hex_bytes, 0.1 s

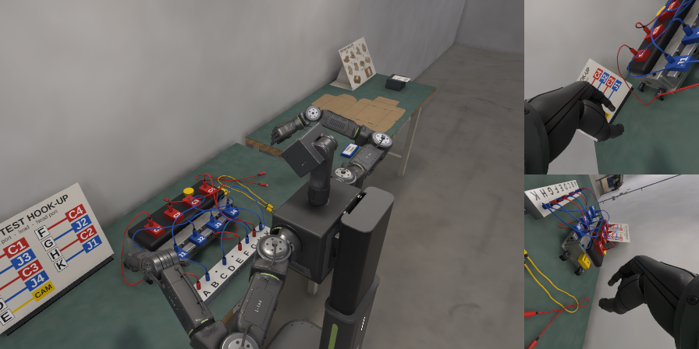R 64 861 1451, -50 81 30, -73 -20 -66, 15, tips 12 20 105, 13 59 105, 6 36 62, -8 34 55, -18 32 50. L -345 904 775, -31 95 8, 57 25 -78, 15, tips 12 -20 104, 13 -58 105, 5 -36 62, -8 -34 56, -18 -33 50. Base. Camera 1137, 0 58 82, 100 -1 0

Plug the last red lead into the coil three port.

7FF7F5801800800800CF78008008008008008008008008008008008008008008008097FD7FA800800800D068008008008008008008008008008008008008008008007D37387DB
